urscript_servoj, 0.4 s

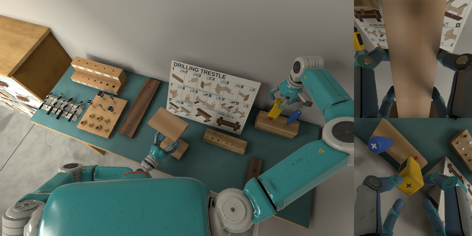R joints 92 87 -108 74 -67 75 114, 458 -576 250, 0 1 -100, 42 91 1, 47, tips 0 -30 123, 30 0 123, 0 31 123, -30 0 123. L joints 33 17 -85 105 -58 -56 46, 368 -93 140, 78 -62 0, 44 56 -70, 79, tips 0 47 123, 45 0 122, 0 -45 122, -48 0 123. Torso joints 570. Base. Camera 28 -166 1025, 44 4 -90, -4 -100 -7
servoj([1.6122, 1.5155, -1.8765, 1.2958, -1.1622, 1.3074, 1.9943]) # right
rq_move(159) # right
set_thumb([0.000, -0.030, 0.123]) # right
set_index([0.030, 0.000, 0.123]) # right
set_middle([0.000, 0.031, 0.123]) # right
set_ring([-0.030, 0.000, 0.123]) # right
servoj([0.5821, 0.2885, -1.4806, 1.8278, -1.0060, -0.9758, 0.8097]) # left
rq_move(95) # left
set_thumb([0.000, 0.047, 0.123]) # left
set_index([0.045, 0.000, 0.122]) # left
set_middle([0.000, -0.045, 0.122]) # left
set_ring([-0.048, 0.000, 0.123]) # left
set_torso([0.570])
set_base([0.000, 0.000, 0.0000])

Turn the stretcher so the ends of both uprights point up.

servoj([1.6605, 1.5972, -1.8582, 1.6085, -1.2504, 1.2851, 2.0807]) # right
rq_move(204) # right
set_thumb([0.000, -0.018, 0.123]) # right
set_index([0.018, 0.000, 0.123]) # right
set_middle([0.000, 0.020, 0.123]) # right
set_ring([-0.019, 0.000, 0.123]) # right
servoj([0.6010, 0.3573, -1.4140, 1.9343, -0.9142, -0.9534, 0.8062]) # left
rq_move(125) # left
set_thumb([0.000, 0.007, 0.110]) # left
set_index([-0.014, -0.008, 0.083]) # left
set_middle([0.007, 0.015, 0.084]) # left
set_ring([0.005, -0.005, 0.097]) # left
set_base([0.000, 0.000, -0.0006])
